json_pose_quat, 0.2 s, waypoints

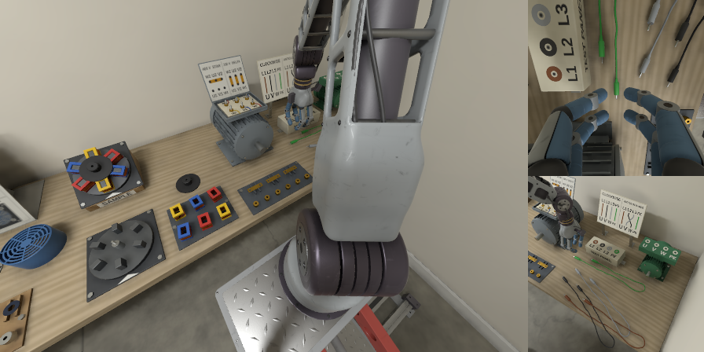R 740 -306 103, -1 -3 -100, -100 0 1, 22, tips 18 -19 146, 18 19 147, -18 19 147, -18 -19 147. Base. Camera 293 148 525, 53 -35 -78, -55 -84 0
{"arm": {"position": [0.740, -0.306, 0.103], "rotation": [0.014, 0.708, -0.706, 0.010], "gripper": 0.022, "thumb": [0.018, -0.019, 0.146], "index": [0.018, 0.019, 0.147], "middle": [-0.018, 0.019, 0.147], "ring": [-0.018, -0.019, 0.147]}, "base": [0.000, 0.000, 0.000]}

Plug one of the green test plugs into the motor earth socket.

{"arm": {"position": [0.740, -0.312, 0.086], "rotation": [0.014, 0.709, -0.705, 0.010]}}
